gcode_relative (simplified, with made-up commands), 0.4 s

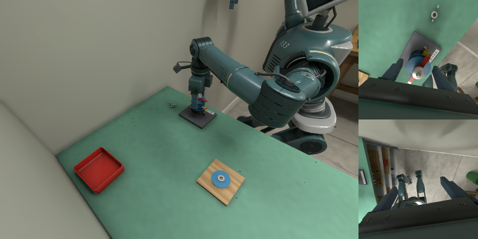R 373 -185 336, 0 0 -100, 0 -100 0, 110. L 384 309 93, 0 1 -100, -2 -100 -1, 76. Base. Camera 231 841 521, 30 -65 -70, -92 -39 -3

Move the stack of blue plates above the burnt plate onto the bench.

T2 G91 G1 X0.2 Y0.1 Z-23.7
